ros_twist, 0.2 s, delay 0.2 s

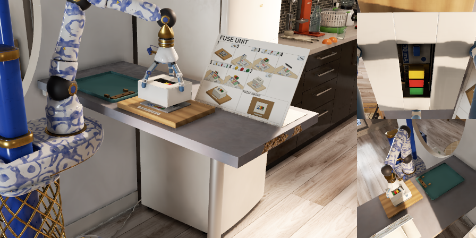R 367 -249 110, 0 0 -100, 87 -50 0, 142, tips 0 -88 142, 77 43 142, -70 40 146. Base. Camera -803 -1394 614, 68 63 -37, 68 -73 1

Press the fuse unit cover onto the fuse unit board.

twist: {linear: {x: -0.003, y: -0.006, z: -0.041}, angular: {x: 0.00, y: -0.03, z: -0.02}}
gripper: {position: 0.140}
thumb: {thumb_x: 0.000, thumb_y: 0.000, thumb_z: 0.000}
index: {index_x: 0.005, index_y: 0.000, index_z: 0.000}
middle: {middle_x: -0.006, middle_y: 0.000, middle_z: 0.000}
cmd_vel: {linear: {x: 0.000, y: 0.000}, angular: {z: 0.00}}
